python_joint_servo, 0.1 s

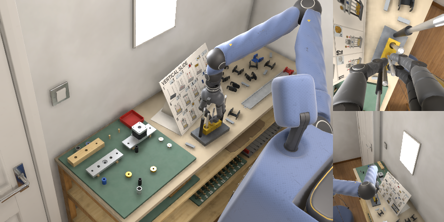R joints 128 50 -133 132 -71 12 -31, 554 -329 964, -6 -7 -100, -96 -25 8, 0, tips 0 -12 177, 15 13 179, -15 7 176. Torso joints 664. Base. Camera -219 916 2334, 47 -56 -68, -73 -69 6
arm.servo_j([2.238, 0.877, -2.314, 2.295, -1.248, 0.215, -0.549])
arm.gripper.move(0.000)
arm.move_thumb(0.000, -0.012, 0.177)
arm.move_index(0.015, 0.013, 0.179)
arm.move_middle(-0.015, 0.007, 0.176)
torso.move(0.664)
base.move(0.000, 0.000, 0.000)

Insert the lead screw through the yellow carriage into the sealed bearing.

arm.gripper.move(0.015)
arm.move_thumb(0.000, -0.020, 0.177)
arm.move_index(0.015, 0.020, 0.178)
arm.move_middle(-0.015, 0.016, 0.178)
